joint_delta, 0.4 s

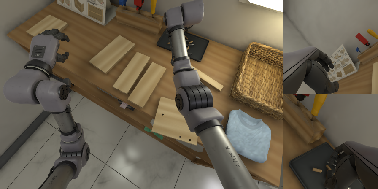R joints 68 -10 41 -15 -73 18, 774 -184 827, 0 0 -100, 99 -17 0, 5, tips 16 31 108, 22 58 108, 5 44 74, -11 40 66, -27 38 59. L joints 23 8 131 6 -69 0, 581 293 951, 74 4 -68, -68 9 -73, 37, tips 15 -21 124, 23 -73 125, 5 -73 125, -13 -73 121, -33 -73 110. Torso joints 220. Base. Head 0 66. Camera 220 0 1310, 41 0 -91, 0 -100 0

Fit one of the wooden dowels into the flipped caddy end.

R497497491499512500502t500500501i500502502m500501500r500500501l500500500 L500501500500500500499t500500500i500500500m500500500r500500501l500500500
